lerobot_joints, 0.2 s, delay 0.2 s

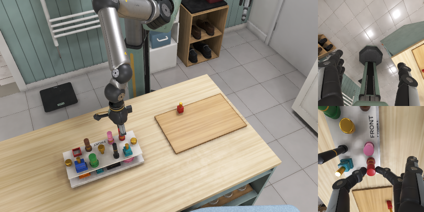R joints 36 135 -86 92 -50 34 -65, 43 -755 129, -1 1 -100, -58 81 1, 19, tips 0 -19 144, 23 89 140, 0 18 146, -23 82 144. L joints 143 10 -118 97 -67 50 -96, 484 29 315, 0 0 -100, 0 -100 0, 126, tips 0 76 145, 23 -74 147, 0 -74 147, -23 -74 147. Torso joints 725. Base. Camera 378 -1441 1122, -16 65 -75, 97 24 0
{"right_j1.pos": 36.5, "right_j2.pos": 135.2, "right_j3.pos": -85.6, "right_j4.pos": 92.0, "right_j5.pos": -50.3, "right_j6.pos": 33.7, "right_j7.pos": -64.9, "right_grip.pos": 15, "right_thumb_x.pos": 0.0, "right_thumb_y.pos": -19.0, "right_thumb_z.pos": 144.2, "right_index_x.pos": 23.0, "right_index_y.pos": 88.7, "right_index_z.pos": 140.2, "right_middle_x.pos": 0.0, "right_middle_y.pos": 17.8, "right_middle_z.pos": 146.0, "right_ring_x.pos": -23.0, "right_ring_y.pos": 82.1, "right_ring_z.pos": 143.8, "left_j1.pos": 142.9, "left_j2.pos": 10.1, "left_j3.pos": -118.4, "left_j4.pos": 96.8, "left_j5.pos": -66.8, "left_j6.pos": 49.5, "left_j7.pos": -96.3, "left_grip.pos": 100, "left_thumb_x.pos": 0.0, "left_thumb_y.pos": 75.7, "left_thumb_z.pos": 144.9, "left_index_x.pos": 23.0, "left_index_y.pos": -74.1, "left_index_z.pos": 146.5, "left_middle_x.pos": 0.0, "left_middle_y.pos": -74.1, "left_middle_z.pos": 146.5, "left_ring_x.pos": -23.0, "left_ring_y.pos": -74.1, "left_ring_z.pos": 146.5, "t1.pos": 724.8, "forward.pos": 0.0, "left.pos": 0.0, "turn_left.pos": 0.0}

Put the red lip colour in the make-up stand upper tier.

{"right_j1.pos": 36.5, "right_j2.pos": 135.2, "right_j3.pos": -85.6, "right_j4.pos": 92.0, "right_j5.pos": -50.3, "right_j6.pos": 33.7, "right_j7.pos": -64.9, "right_grip.pos": 20, "right_thumb_x.pos": 0.0, "right_thumb_y.pos": -22.0, "right_thumb_z.pos": 144.2, "right_index_x.pos": 23.0, "right_index_y.pos": 90.7, "right_index_z.pos": 139.2, "right_middle_x.pos": 0.0, "right_middle_y.pos": 20.7, "right_middle_z.pos": 146.0, "right_ring_x.pos": -23.0, "right_ring_y.pos": 85.1, "right_ring_z.pos": 142.8, "left_j1.pos": 142.9, "left_j2.pos": 10.1, "left_j3.pos": -118.4, "left_j4.pos": 96.8, "left_j5.pos": -66.8, "left_j6.pos": 49.5, "left_j7.pos": -96.3, "left_grip.pos": 100, "left_thumb_x.pos": 0.0, "left_thumb_y.pos": 75.8, "left_thumb_z.pos": 144.9, "left_index_x.pos": 23.0, "left_index_y.pos": -74.1, "left_index_z.pos": 146.5, "left_middle_x.pos": 0.0, "left_middle_y.pos": -74.1, "left_middle_z.pos": 146.5, "left_ring_x.pos": -23.0, "left_ring_y.pos": -74.1, "left_ring_z.pos": 146.5, "t1.pos": 724.8, "forward.pos": 0.0, "left.pos": 0.1, "turn_left.pos": 0.0}
